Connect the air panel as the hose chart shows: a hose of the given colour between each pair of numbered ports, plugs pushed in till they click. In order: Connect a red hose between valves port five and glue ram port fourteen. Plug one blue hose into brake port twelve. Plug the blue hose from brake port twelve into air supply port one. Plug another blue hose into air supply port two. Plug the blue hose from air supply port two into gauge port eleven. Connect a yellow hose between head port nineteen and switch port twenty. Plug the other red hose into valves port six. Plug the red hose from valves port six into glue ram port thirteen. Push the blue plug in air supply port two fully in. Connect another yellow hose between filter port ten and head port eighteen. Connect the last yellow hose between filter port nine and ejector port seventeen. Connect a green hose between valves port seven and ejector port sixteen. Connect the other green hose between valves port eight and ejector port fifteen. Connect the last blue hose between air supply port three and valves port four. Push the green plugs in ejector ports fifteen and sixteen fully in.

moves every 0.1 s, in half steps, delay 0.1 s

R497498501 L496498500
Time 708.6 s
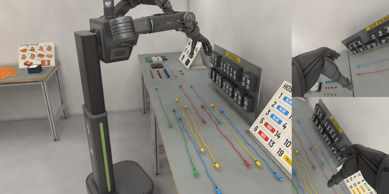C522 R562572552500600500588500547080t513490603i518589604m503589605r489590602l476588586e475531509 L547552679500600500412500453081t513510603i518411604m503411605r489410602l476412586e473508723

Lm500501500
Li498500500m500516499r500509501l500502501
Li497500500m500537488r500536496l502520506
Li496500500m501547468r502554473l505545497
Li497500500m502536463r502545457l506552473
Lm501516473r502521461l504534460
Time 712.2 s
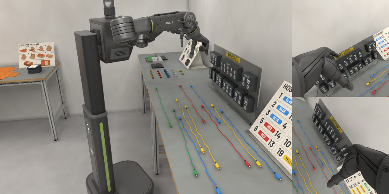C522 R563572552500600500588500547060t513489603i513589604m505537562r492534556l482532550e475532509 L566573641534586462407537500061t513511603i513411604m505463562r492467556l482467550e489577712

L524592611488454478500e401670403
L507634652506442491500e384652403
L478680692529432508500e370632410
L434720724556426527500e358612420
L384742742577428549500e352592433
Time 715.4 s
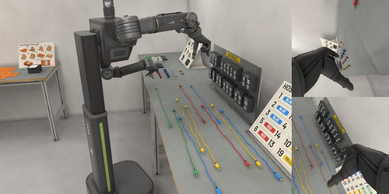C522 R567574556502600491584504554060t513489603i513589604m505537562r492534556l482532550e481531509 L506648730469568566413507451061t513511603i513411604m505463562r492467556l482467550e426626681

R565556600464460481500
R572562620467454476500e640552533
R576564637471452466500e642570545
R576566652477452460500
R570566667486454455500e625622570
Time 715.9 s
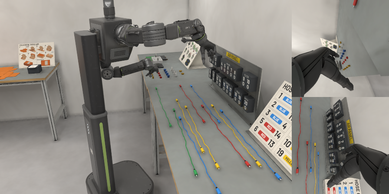C522 R581586577521593471567508574060t513489603i513589604m505537562r492534556l482532550e506539514 L507648730469568566413507451061t513511603i513411604m505463562r492467556l482467550e426626681

R561566674496460453500e608648579
R546568672506470453500e582672590
R531568662514482454500e551688598
R518568641520496456500e514698603
R508568611522510462500e478702608
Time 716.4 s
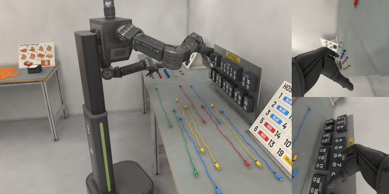C522 R594599610554582479548491587060t513489603i513589604m505537562r492534556l482532550e527567529 L507648730469568566413507451061t513511603i513411604m505463562r492467556l482467550e425626681

R501574576520524467500e443698608
R496582537515536474500e410684608
R487594501510546480500e387666607
R478606469501552487500e369642604
R468616446491556496500e361618601
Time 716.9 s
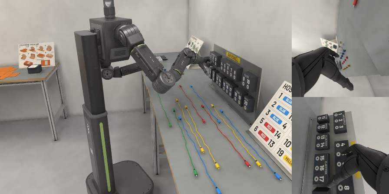C522 R595614621564573477559471575060t513489603i513589604m505537562r492534556l482532550e518604550 L507648730469568566413507451061t513511603i513411604m505463562r492467556l482467550e425626681

R455622430481554503500e362592595
R445622423477552510500e369570589
R435614426475546514500e379550578
R432600433474538515500e395534567
R437584444476530516500e415522556
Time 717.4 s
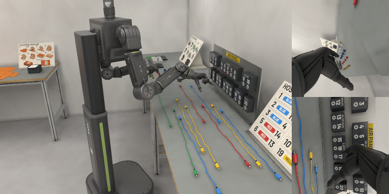C522 R587635609551571452581480555060t513489603i513589604m505537562r492534556l482532550e492622567 L506648730469568566413507451061t513511603i513411604m505463562r492467556l482467550e426626681

R446562457481522514500e434512544
R462542471485516509500
hold
R490508494
R495502496
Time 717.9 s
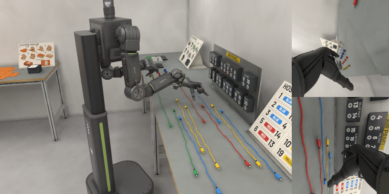C522 R577647600537568437589492544060t513489603i513589604m505537562r492534556l482532550e479625575 L506648730469568566413507451061t513511603i513411604m505463562r492467556l482467550e426626681

hold
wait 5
R496498500
hold
hold
hold
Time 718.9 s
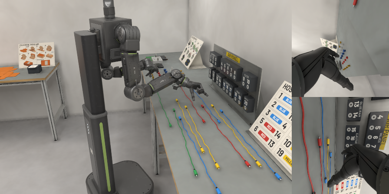C522 R576648600536568436590493543060t513489603i513589604m505537562r492534556l482532550e478625575 L506648730469568566413507451061t513511603i513411604m505463562r492467556l482467550e426626681

hold
R498520499t500505501i500496501e507498488 L498520499t500495501i500505501
R498542499t500509500i500491499e514496476 L498542499t500491500i500510499
R498558499t500511496i500488495e520494467 L496558500t500489496i500511495
R499558497t500513489i500486487e524494469 L497558501t500487489i500512488
R499544497t500512487i500489488e518496477 L498546499t500488487i500511488
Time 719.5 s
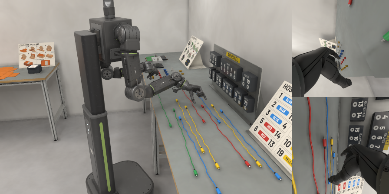C522 R576654600536568436590493543044t513500602i513577602m505537562r492534556l482532550e480625572 L506654730468568566413507451044t513500602i513423602m505463562r492467556l482467550e425626681

R498528499t500511490i500490492 L498528499t500489490i500510492
Rt501511495i501490497 L498514499t501489495i501510497
Rt501510499i501490500 Lt501490498
Rt501505500i501495500 Lt501495500i501505500
Rt500501500i500496500 Li500505500
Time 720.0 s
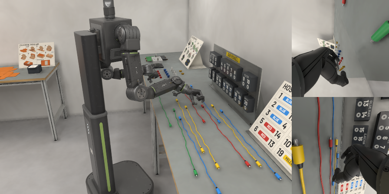C522 R576659599536568436590493543018t514517591i514560592m505537562r492534556l482532550e482624570 L506659730469568566413507451019t514483590i514439592m505463562r492467556l482467550e425626681

hold
Rt500501500 Lt500499500
Rt500504500 Lt500497500i500501500
Rt500504499i501496499m500500499r500500499l500501499 Lt499500499i500502499 B503501493
R498500499t500501499i500500501m499500500l500501500 Lt500495498i501507497m500500498r500499498l500500499 B508503480
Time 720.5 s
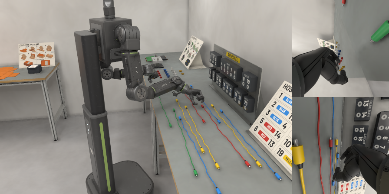C522 R576659599536568436590493543014t514520591i514557591m505537562r492534556l482532550e482624570 L506659730469568566413507452015t514480591i514443592m505463562r492467556l482467550e425626681

Rt500501500i500501500m500500501 Lt500499500i500501500m501500500r500499500l500501500 B514506463
Rm500500501 Lt501495499i501503499m500500499r500500499l500500499 B520508449
Lt500500501i499496502m500500501r500500501l501500500 B525509438
B527510432
Li499497501 B528510430
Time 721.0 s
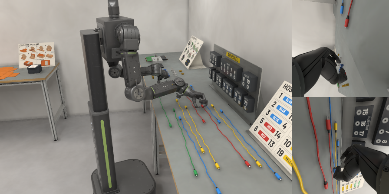C522 R578659584525568431596493528013t514522591i514558591m505537563r492534555l482533550e480624570 L531659724480568571406507467010t514477590i515445591m505463562r492466555l482467550e440626689

Lt500501500 B526509434
B523508442
L496498498500500500500 B518507453
B512505468
L496498500 B506503486
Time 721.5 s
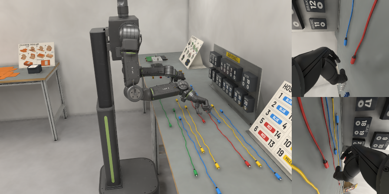C522 R576659564510568427600493507013t514522591i514558591m505537563r492534555l482533550e477624571 L559659711495568573401507487012t514478590i514443592m505463562r492466556l483467550e464626696

hold
hold
hold
hold
hold
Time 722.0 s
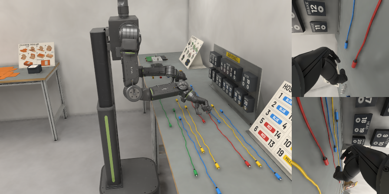C522 R575659563509568427600493506013t514522591i514558591m505537563r492534555l482533550e476624571 L561659710496568573401507489012t514478590i514443592m505463562r492466556l483467550e467626696

hold
hold
hold
hold
hold
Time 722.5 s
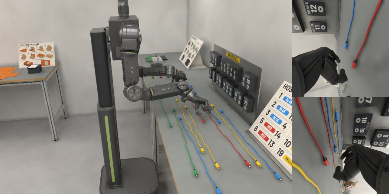C522 R575659563509568427600493506013t514522591i514558591m505537563r492534555l482533550e477624571 L561659710496568573401507489012t514478590i514443592m505463562r492466556l483467550e467626696

R495522502500496500500 L497522501500502500500
R491544505500494500500 L498544499
R491556505500494500500 L496556498
R492554503 L496554498500502500500
R495544502 L498544499e506500507
R497532501500498500500 L497532501e507498514
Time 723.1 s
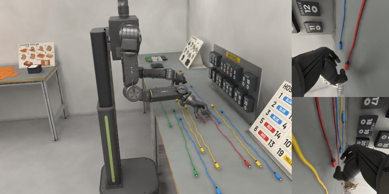C522 R574666563511568427599493508013t514522591i514558591m505537563r492534555l482533550e476624572 L561666710497568573401507489012t514478590i514443592m505463562r492466556l483467550e467626696

R497520501 L499518502
hold
hold
hold
Rt502499500
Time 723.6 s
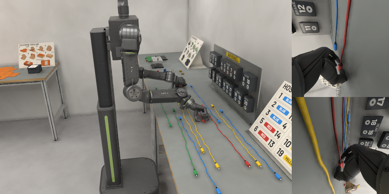C522 R574671563511568427599493509012t513522590i514558591m505537563r492534555l482533550e476624572 L561670710497568573401507490012t514478590i514443592m505463562r492466556l483467550e468625698

Lt501501501
Rt502502500i500498500 Lt501498501i500503500
Rt502504501i500495500 Lt501496501i500505500
hold
Ri501495500 Lt501496500i500505500
Rt502503500i501495500 Li500505500
Ri501495500 Li501505500
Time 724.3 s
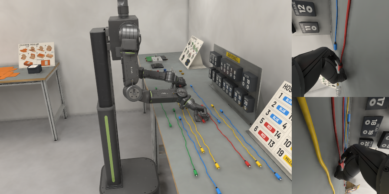C522 R574671563511568427599493509008t513524590i515554591m505537563r492534555l482533550e476624572 L560670710497568573401507490007t513475591i515447592m505463562r492466556l483467550e468625698

Ri500495500 Lt501498500i501505500
Rt501502500i500495500 Lt501501500i500502499
Rt501499500i500499500 Lt501497498i501504497m500500499r500500498l500500499
Rt502502499i501497498m500500499l500500499 Lt501494496i501507495m500500497l500500498
Rt502506497i501494496m500500497r500500497l500500498 Lt502493497i502507496r500500497
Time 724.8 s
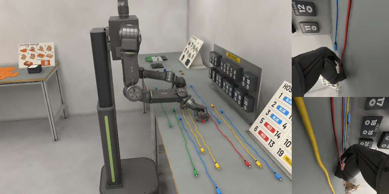C522 R574671564511568427599493509004t513526590i515549592m505537563r492534555l482533550e476624572 L561671710497568573401507490004t514474590i515451592m505463562r492466555l483467550e468625698

Rt502507497i502492496 Lt502492497i502508496m500500497l500500498
Rm500500497l501500498 Lt501493498i501508497m500500497r500500498l501500498
Rt502508497i502492496m500500497r500500498l501501498 Lt501493497i501508496r500500498
Ri501492496r500500498 Lm500500497r500500498l500500498
Rt501508497m500500497r500500498l500500498 Lr500500498l500500498
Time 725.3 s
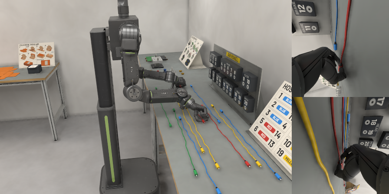C522 R574670563511568427599493509003t514527589i516549591m505537559r492534552l482533547e476624572 L561671710497568573401507490003t514473590i515452592m505463557r492466552l483467547e468625698

Lm500500498r500500498
R497496501m500500497r500500498l500500498 L498496499m500500498r500500498l500499498
R497486501 L497486497
R498468506 L499468493
R496448509t501506498i500493497m500501498r500501498l500501498 L497448490t501495498i500506497m500499499r500499499l500499499
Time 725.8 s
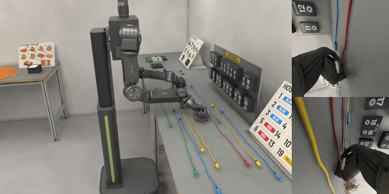C522 R574670564511568427599493509002t514527590i516549591m505537555r492534549l482534545e476624572 L561670710497568573401507490003t514473590i517452592m505463554r492467549l482466544e468626698

R497422514t501504499i500495498 L499424487t501498499i499504498
R496404516t501503499i500496498m500501499r500501499l500501499 L500404485
R498396516m500500501r500501500 L500396483t501496499r500499500
R498402516t500505498i501495497m500500501 L500404485t501495498i501505497
R497430512t500506498i501494497 L500432489t500494498i501506497r499499499
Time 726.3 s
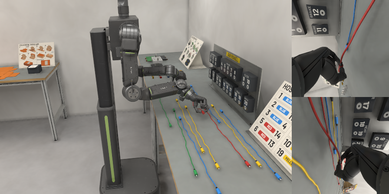C522 R574658566511568427599493509003t514527590i515548592m505538553r492535548l482535543e475624572 L561658708497568573401507490004t515473590i515452592m505462553r492466548l482465543e467626696

Rt500507497m500500499r500501499 L498462495t500493498i501507497
Ri502492496 L498484499t500492497i501508496r500499499
Rt501505498i501495497 Lt501495498i501505497
Rt501503499i501496498 Lt501497499i501504498
Rm500500501r500500501 Lm500500501r500500501l500500501
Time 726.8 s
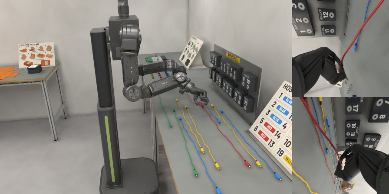C522 R574647567511568427599493509003t514527590i516548592m505538553r492536547l482535543e475624572 L561647706497568573401507490003t514473590i515452592m505462553r492464547l482465543e468626695

Rl500499501
R499496502500498500500 L499498497500502500500
R499492508500492500500 L501496487500508500500
R501482518502482501500 L504494474498518499500
R504472528502470501500e500492463 L509492456497530501500e495500517
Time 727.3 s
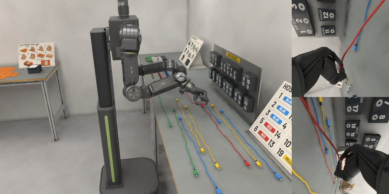C522 R574647568512568427599493510003t514527590i516548592m505538554r492536548l481534544e475624572 L561647706498568573401507491004t515473590i516452592m505462554r492464548l482465544e468626695

R506464537503460503500 L513490443497540503500
R509458542503454503500 L514488434497546503500
R509456547503452503500t500504498 L515486431497548503500t500496498
R509454547503450503500t500505498i500495497l501501500 L515486431495550502500t500495497i501505497
R509454547505450504500t500506497i500494496l501501499 L516486429495550502500t500494497i501506497m500500499r500500499l500500499
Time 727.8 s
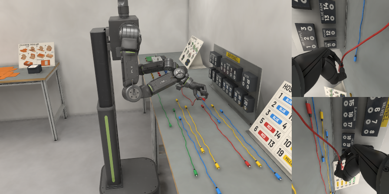C522 R576640575528569433594495535003t514527590i516548592m505538554r492536548l481534544e476622564 L564645695515569571401505516004t515473590i516452592m505462554r492464548l482465544e467626698

R509454547505450504500t501507497i501493496m500500499r499500499 L515488431495550502500t500493497i501507496
R511454548505450504500t501508497i502492496l500500499 L516488429495550502500i501508496
R511454548505450504500t501508496 L518486430495550502500t501492497
R511454548505450504500 L518486430495550502500
R510454545503448503500 L518486430494550504500
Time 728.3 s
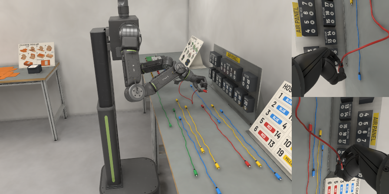C522 R579632584547571448577496564003t514527590i516548592m505538553r491536547l482535543e481618553 L569643681536571560412504548003t514473590i515452592m505462553r492464547l481465543e470625703

R512452546503448503500 L517486431496552505500
R512452546505448504500 L518486430494552504500
R512452546505450504500 L519488432495552502500
R512452546505450504500 L520486430495550502500
R512452546505450504500 L519486432495550502500
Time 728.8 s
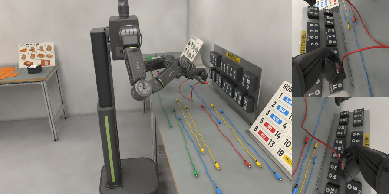C522 R582623594559574468551496586002t514528590i517548592m505538553r491536547l482535543e491610542 L573640666552574543433504574003t514473590i515452592m505462553r492464547l481465543e478623709

R512452546505450504500 L519484432494550504500
R514456545505450504500 L525488434494550504500
R519460544505452504500 L533494440496550505500
R529472544505454504500 L552504452497546503500
R543488543503458503500 L577518471495542502500
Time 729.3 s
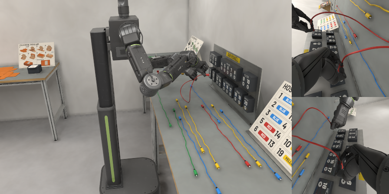C522 R585615604564576490520496598002t514528590i517548592m505538553r491536547l482535543e502601537 L578638652561576522462505592003t514473590i515453592m505462553r492464547l481465543e490619713

R552504541503464503500 L600530489495536502500
R560516539503468503500 L616536502495532502500
R557516536504474502500 L617536509495526502500
R550512531502480501500 L605530513
R538506524 L583522513498510499500
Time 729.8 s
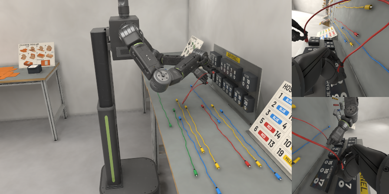C522 R595615612563578507496494600002t514528590i517548592m505538553r491536547l482535543e514598541 L597645647563578504486506599003t514473590i515453592m505462553r492464547l481465543e510608714

R524502516 L555514509
R513498510t502506498i500493496 L533508505
Rt502503499i499495497 L518504503
R503498503t502502500i500496498 L510502502t500495498i501505497
Rt501503499m500500501r500500501l500500501 Lt500497498i500503498
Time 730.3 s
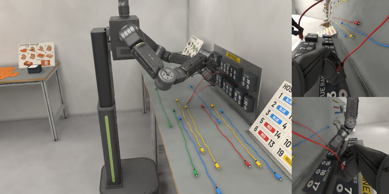C522 R601616616562578511491494599003t514527590i516548592m505538553r491536547l482535543e519598546 L609648648563577501491507599003t514473590i515453592m505462553r492464547l481465543e519602710

Ri501497498 Ll501500501
Li501503498m500500501r500500501
Lt501497499
hold
hold
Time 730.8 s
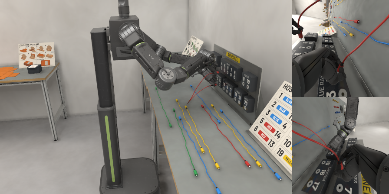C522 R601616616562578511491494599003t515527590i516548592m505538554r491536548l481535544e520598546 L610649648563577501491507599003t514473590i516452591m505462554r492464548l482465544e519602709

hold
hold
hold
L496496500
hold
hold
